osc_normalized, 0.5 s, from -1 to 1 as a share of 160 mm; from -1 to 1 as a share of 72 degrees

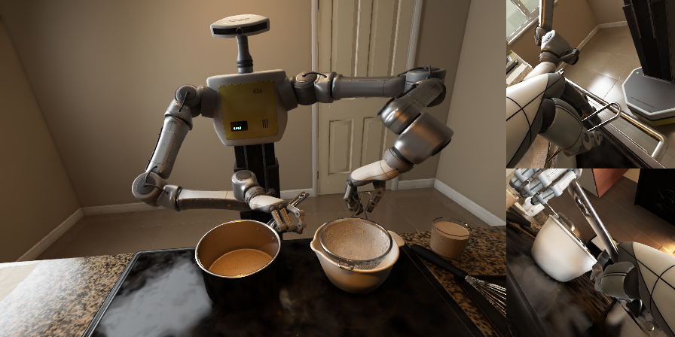R 603 88 48, 63 24 -74, 59 47 65, 0, tips 27 90 109, 24 99 112, 5 55 80, -13 51 76. L 545 296 97, -3 2 -100, 42 91 0, 6, tips 16 -37 134, 25 -60 135, 6 -57 135, -11 -64 131. Camera 1127 38 474, -92 -4 -38, 0 100 -10

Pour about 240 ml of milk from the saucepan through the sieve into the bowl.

[0.000, 0.000, 0.000, 0.000, 0.000, 0.000, 1.00, 0.003, 0.018, -0.006, 0.004, -0.008, -0.001, 0.000, 0.003, -0.027, -0.001, 0.000, -0.007, 0.000, 0.000, 0.000, 0.000, 0.000, 0.000, 1.00, 0.000, 0.000, 0.000, 0.000, 0.000, 0.000, 0.000, 0.000, 0.000, 0.000, 0.000, 0.000]
